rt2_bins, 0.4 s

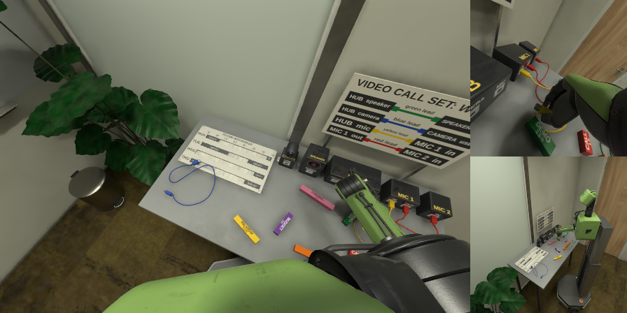R 252 -512 44, -3 -15 -99, -56 -81 14, 12, tips 15 33 124, 23 60 125, 6 59 125, -10 43 55. Base. Head -9 57. Camera 119 -11 768, 53 -8 -84, -15 -99 0

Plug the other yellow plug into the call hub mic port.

0 128 128 152 128 128 128 255 128 128 128 128 128 128 128 128 128 128 128 128 128 128 128 128 128
